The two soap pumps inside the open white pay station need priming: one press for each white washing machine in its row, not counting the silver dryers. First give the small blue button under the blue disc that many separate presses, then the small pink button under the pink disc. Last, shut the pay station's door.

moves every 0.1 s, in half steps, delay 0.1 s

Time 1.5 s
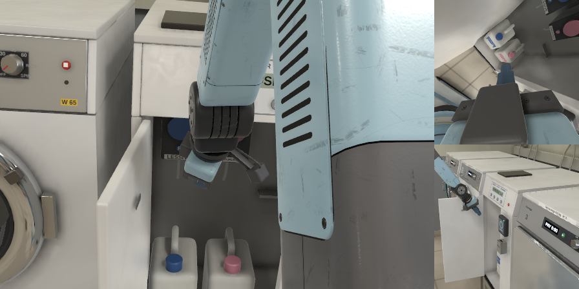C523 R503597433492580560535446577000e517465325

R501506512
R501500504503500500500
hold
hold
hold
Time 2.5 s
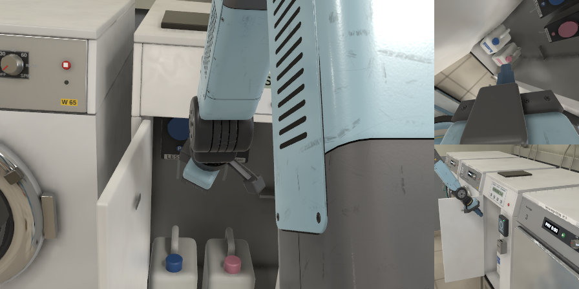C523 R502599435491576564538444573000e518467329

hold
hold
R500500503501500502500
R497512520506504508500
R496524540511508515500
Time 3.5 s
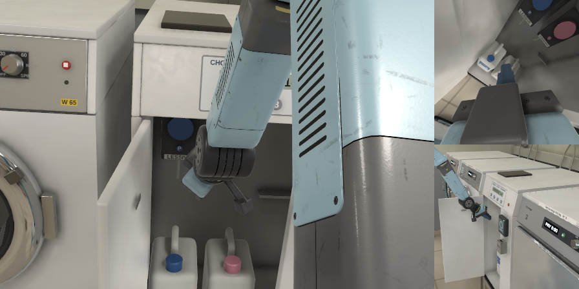C523 R500608453482563575558446560000e527478346

R483522579515506534500e565570569
R487518581513506535500e567574565
R483514582512506533500e562576562
R483512582512506533500
R480510581513506535500
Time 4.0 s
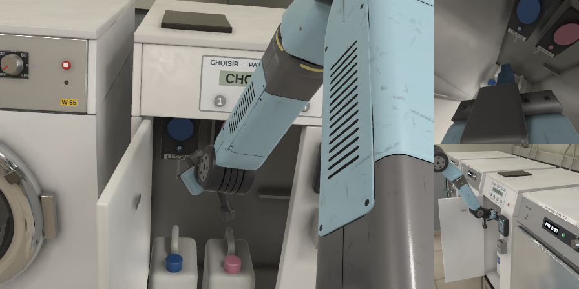C523 R496614475470547583577460550000e542496364

R480510581513504535500
R481508580512504533500
R480506578512504533500e544596544
R479506577513504535500
R481506576511504536500
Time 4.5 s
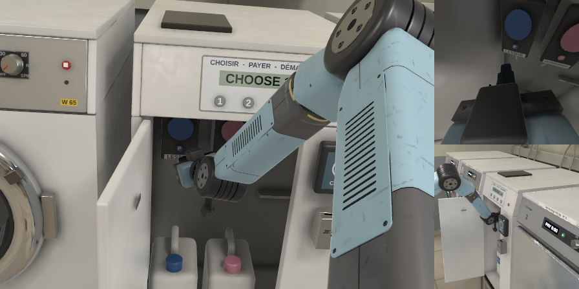C523 R491617496463527589588481543000e553519377

R480506571512502533500
R485504558510502527500
R490502541507502520500
R494498522505500511500
R497500510
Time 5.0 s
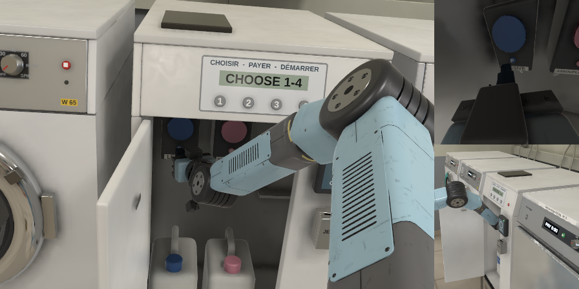C523 R487618512461510591592499540000e558542385

hold
R498496501
hold
hold
R498498518
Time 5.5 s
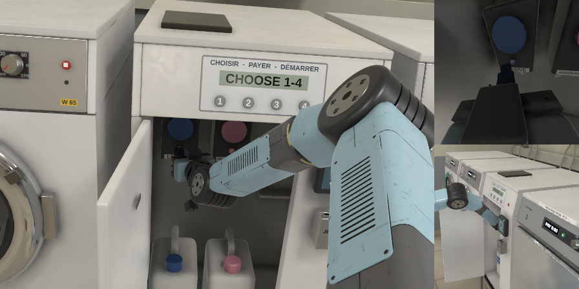C523 R487618512460509591592500540000e558544385

R496498535e491528509
R494500536
R497498530
R497496520
R499498513
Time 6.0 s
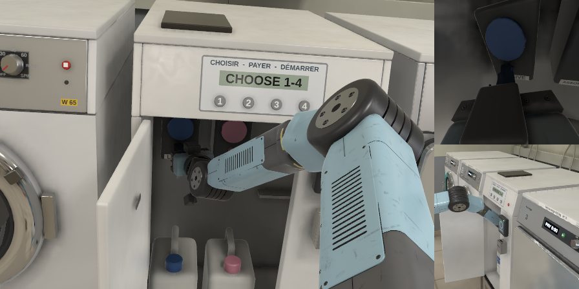C523 R485618520460509591592500540000e555550387

hold
hold
R503500488
R503500470
R504500465
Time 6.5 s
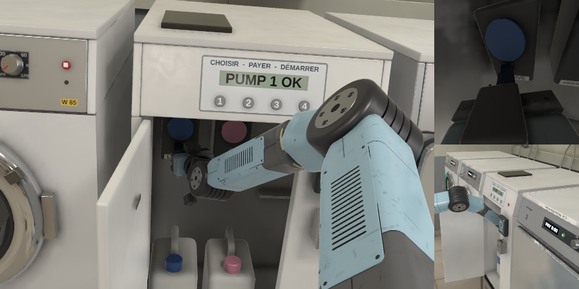C523 R486618519460509591592500540000e555550387

R502496469
R502496476
R499498486
R500498500
R500498510
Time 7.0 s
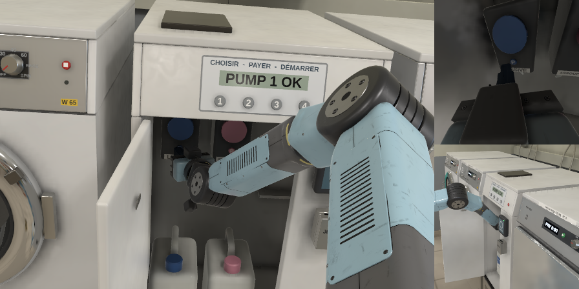C523 R486618513460509591592500540000e557545385

R500498520
R497498527
R498498531
R500498527e495526506
R501498522
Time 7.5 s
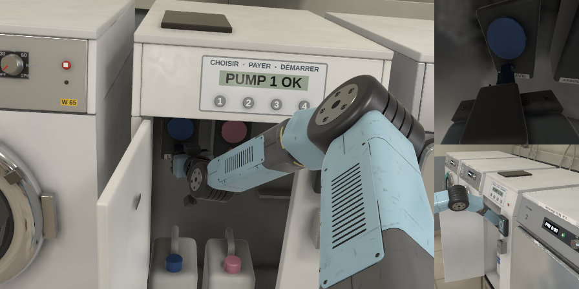C523 R485618519460509591592500540000e555548387

R499498513
R500498507
hold
hold
R501498484
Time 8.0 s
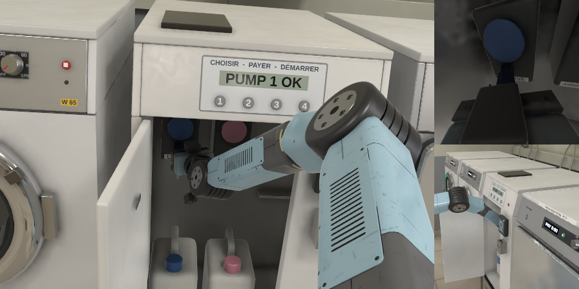C523 R486618521460509591592500540000e555551387

R508498467
R532498462501510502500
R559498469504520502500
R585498481506528501500e522478489
R604498494507534503500
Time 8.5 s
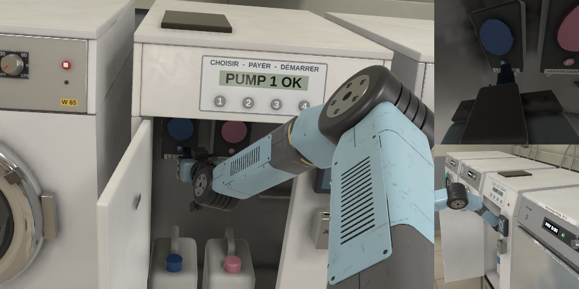C523 R494618513469507595595500531000e558544385

R613498500507536503500
R607498504506536501500
R586498510506530501500e507508500
R561498513506522501500e507514503
R534498510503512500500
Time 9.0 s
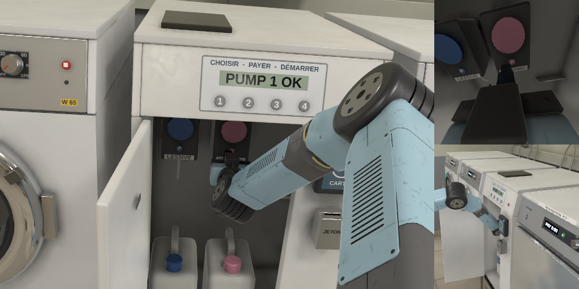C523 R520618514498501600600500502000e562543384

hold
hold
hold
hold
R498498518
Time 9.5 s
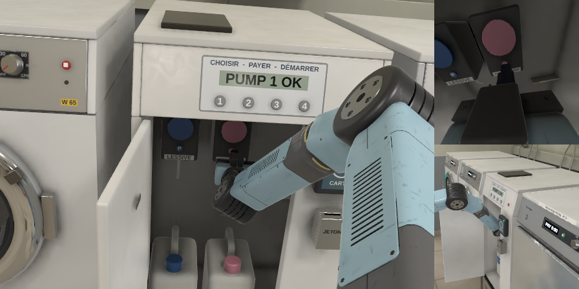C523 R523618515501500600600500499000e562544384

R497498537
R495500541
R496498532
R500498520
R501498512
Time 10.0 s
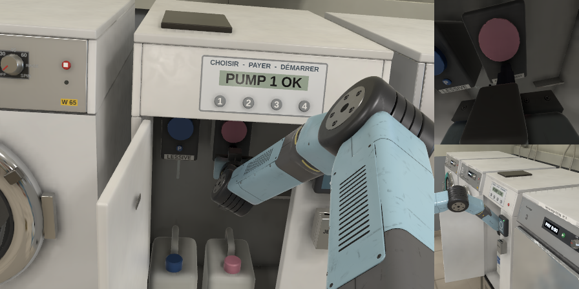C523 R522618523501500600600500499000e559548386

R500498507
hold
hold
R502498489e510496497
R503498470e519486492
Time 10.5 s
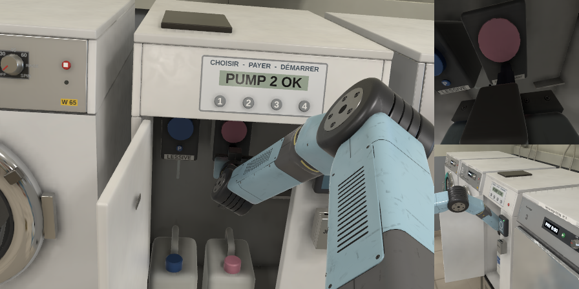C523 R522618524501500600600500499000e558549386

R503496463
R504496468
R501498477
R501498487
R500498500
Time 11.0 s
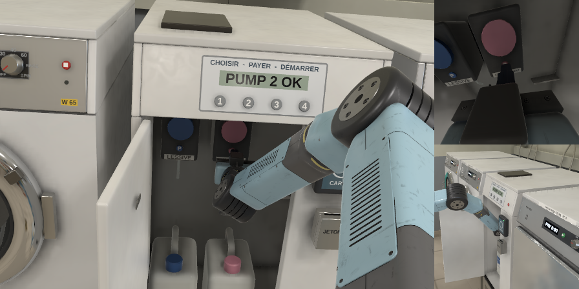C523 R523618516501500600600500499000e562544384

R500498510
R498498521
R497498527
R498498528
R498498528
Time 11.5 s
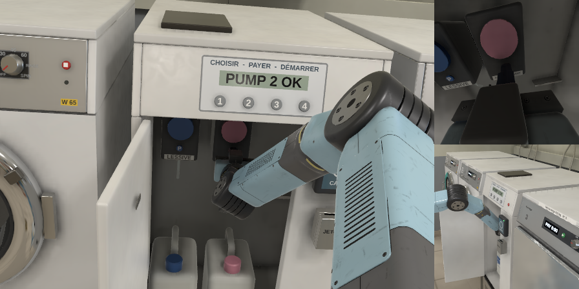C523 R522618520501500600600500499000e560546385

R501498522
R499498513
hold
hold
R501498484e514494495
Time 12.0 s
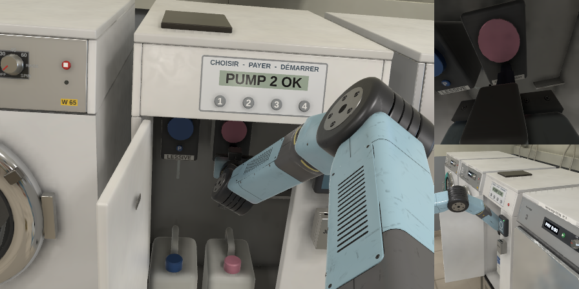C523 R522618524501500600600500499000e558549386

R501498460e522478489
R495490435494498502500e525450480
R484484420488498504500e524428472
R481474405484498502500e521412465
R479474396483496500500e515404459
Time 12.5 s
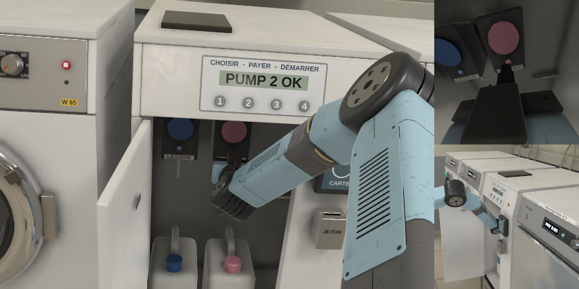C523 R520616509500506600600502500000e563539382

R480468394482496498500e507400455
R481466395482498496500e502402452
R481460395483498493500e494402447
R482458397484496492500e486402443
R483452398486496491500e481402440
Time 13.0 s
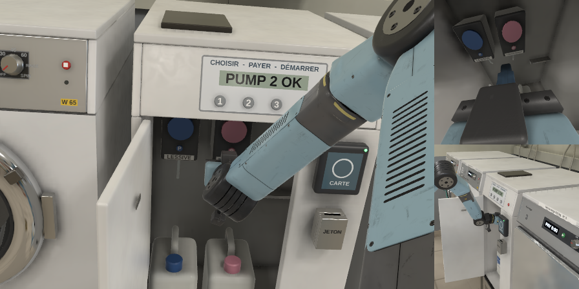C523 R515608481498522598600498503000e565514370

R482450400486498488500e476404436
R480444404487498489500e470406431
R481438405489498491500e465406424
R480432411490500490500e460408418
R478426415493500490500
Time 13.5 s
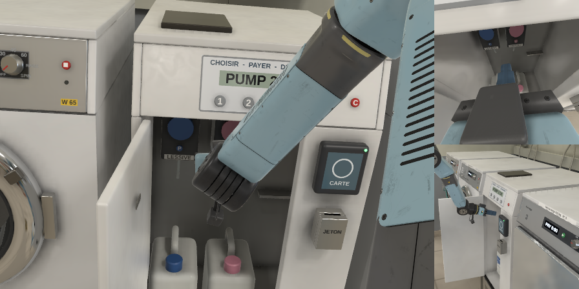C523 R510594455498532595599490506000e558488352

R475420422497502492500
R475416427498502494500
R469412433499504496500e452430399
R467408437502504499500
R465408441503506500500
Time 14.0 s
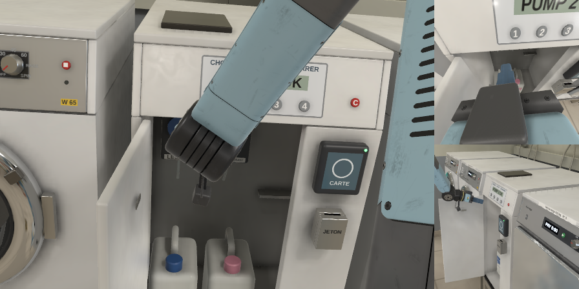C523 R503572435502535594599484504000e545467327

R462408444506506501500
R455412444507506503500
R451416442507506507500
R440428435507504510500
R434446429507504513500
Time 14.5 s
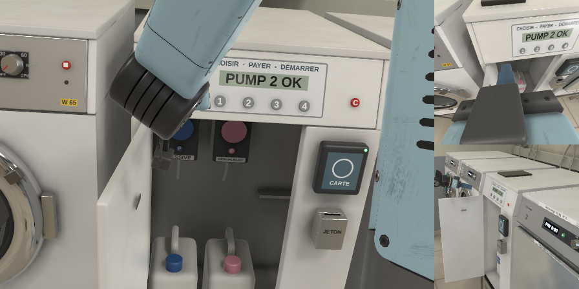C523 R491549419505529595599488498000e531454299

R429470426505502514500
R427492422505502516500
R425516421501502519500e490500493
R428534424498502518500
R437550427496504515500
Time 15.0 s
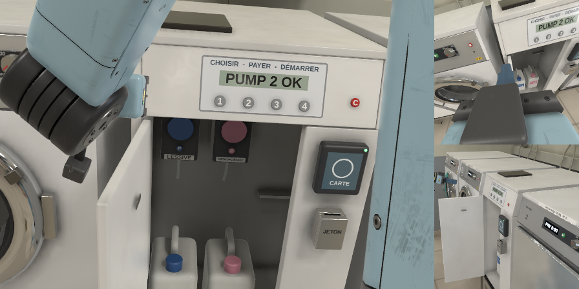C523 R472547399503527596600503496000e524452285

R441562432495508514500
R457578444492518513500e481530617
R474586457490526510500e472544639
R502586476489532505500e466548631
R530578493488534501500e468548607
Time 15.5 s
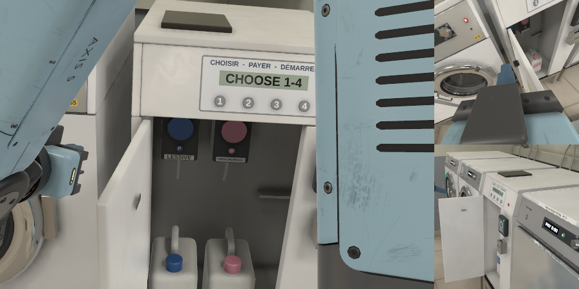C523 R460566383514534593597513480000e520458309

R563568512487534499500e486536577
R586556520489530498500e507524551
R602538525490522497500e529510523
R609526532493514497500e543498501
R611512534496508498500e548488485
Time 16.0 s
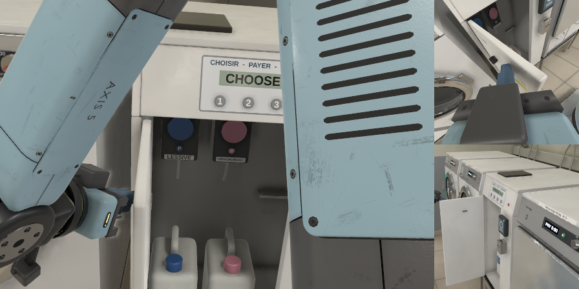C523 R480582387538542583589508455000e519466327

R607506539496504498500e551486478
R606502544e551488478
R602498549499500498500e549490482
R597496556e546496489
R591498565498498497500e545500497
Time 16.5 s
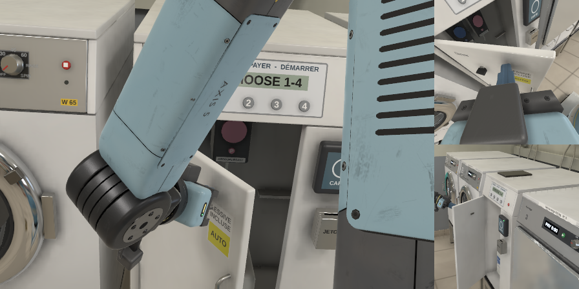C523 R508583399541543581588506453000e532463322

R585498574e544506506
R579496581499498498500e543512516
R570498587499498498500e540516525
R561498592499498498500e538522532
R549496588499498498500e532524534
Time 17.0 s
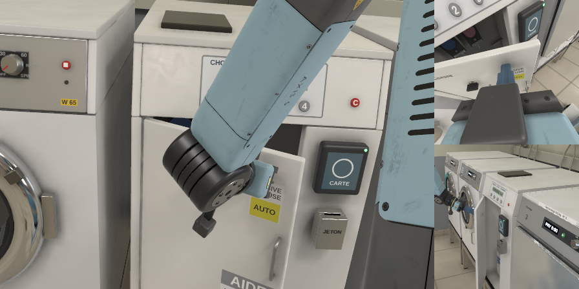C523 R529583420540543581589503454000e543465324

R537496579e525524534
R522498568500500497500e516522533
R512498558e512520531
R505498551
R503496545
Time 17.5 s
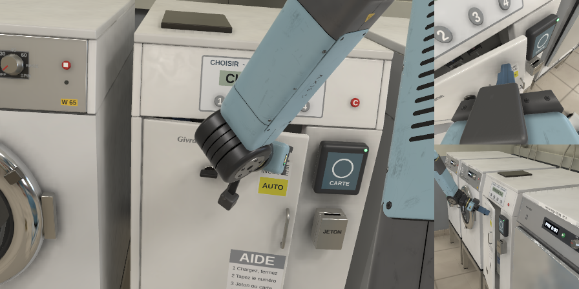C523 R537583439541543581589501454000e549470333

R500498537
R499498530
R499498523
R501498514
R500498507
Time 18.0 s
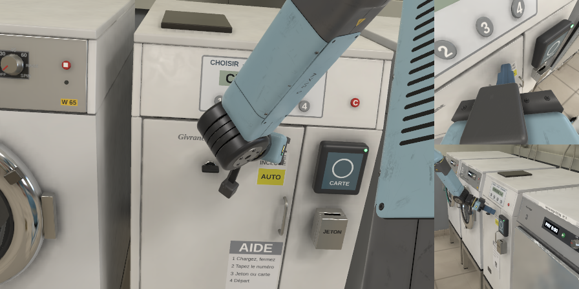C523 R537583448541543581589502454000e550474338

hold
hold
R502494486498498501540e507494490
R504490465498498501540e506484474
R505484439497500502540e496468454
R504478423495500504540e486458433
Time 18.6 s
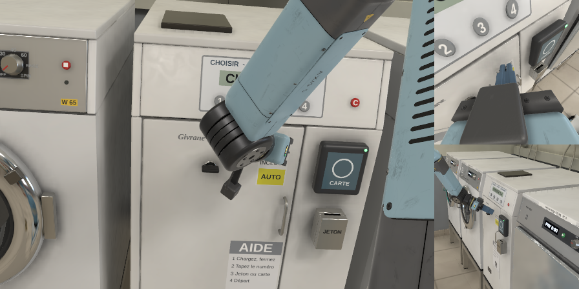C523 R537582443540544580589502455006e550472335

R505470415492500503540e480452418
R505468418491500504540e476452412
R505470432491500504540e475458417
R505474449491500504540e476470433
R502484472494502502540
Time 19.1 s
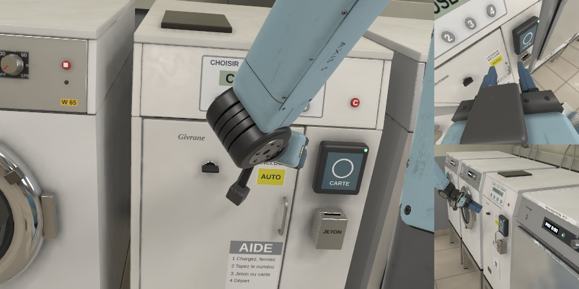C523 R538575423538551577589502455051e545460314

R501492492498502501538
hold
hold
R500498500
hold
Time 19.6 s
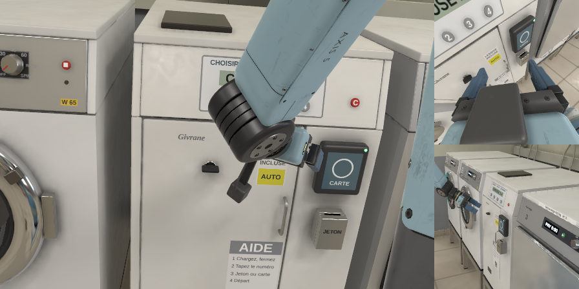C523 R539574420538552576589502454094e543458309

hold
hold
hold
hold
hold
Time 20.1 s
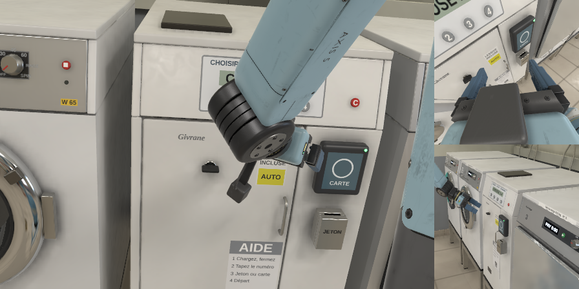C523 R539574420538552576589502454094e543458309

hold
hold
hold
hold
hold
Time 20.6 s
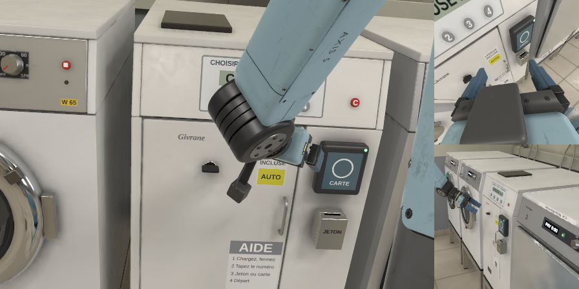C523 R539574420538552576589502454094e543458309

done
